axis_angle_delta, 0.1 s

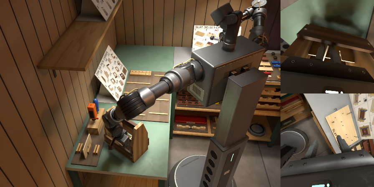R 430 -333 259, 33 -9 -94, 61 -74 29, 62. L 125 605 101, 11 -27 -96, 93 38 0, 20. Base. Camera -741 923 1264, 68 -34 -65, -47 -88 -3

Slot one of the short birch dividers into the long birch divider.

right position: 0.0 0.0 0.0
left position: 0.0 0.0 0.1; rotation: 0.41 0.91 0.11 0.1; gripper: 2.2
base: 0.0 0.0 0.0
